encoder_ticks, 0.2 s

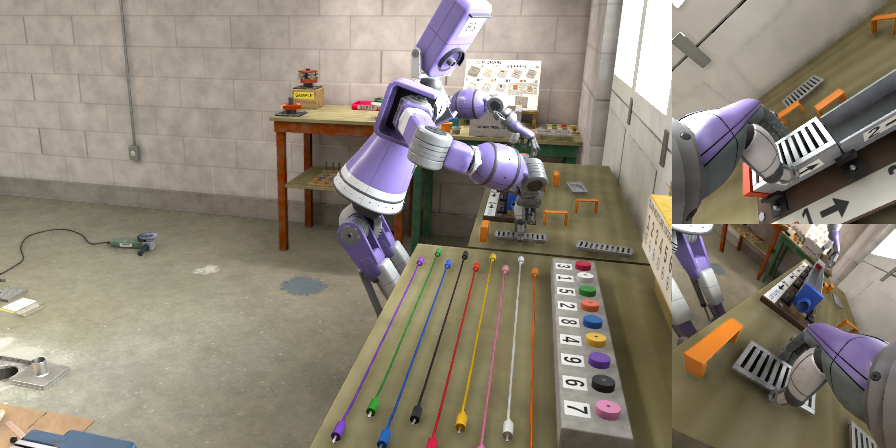R joints 96 76 -90 106 118 -59 -75, 392 -263 906, 0 0 -100, -2 100 0, 47, tips 15 14 124, 24 76 125, 6 76 125, -10 40 59. L joints 143 113 -118 124 71 -59 16, 369 437 982, 0 0 -100, -100 0 0, 47, tips 15 -14 124, 23 -76 125, 6 -76 125, -10 -43 56. Torso joints 450. Base. Camera 400 -2085 1499, -28 91 -31, 96 29 0
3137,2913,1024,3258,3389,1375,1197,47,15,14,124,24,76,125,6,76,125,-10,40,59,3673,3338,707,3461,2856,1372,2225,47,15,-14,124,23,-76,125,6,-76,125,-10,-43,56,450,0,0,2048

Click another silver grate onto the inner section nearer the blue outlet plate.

3137,2914,1024,3258,3389,1375,1196,33,18,50,115,22,58,122,6,59,120,-10,41,57,3672,3335,714,3462,2861,1365,2226,33,17,-50,115,22,-60,122,5,-58,120,-10,-42,56,450,0,0,2048
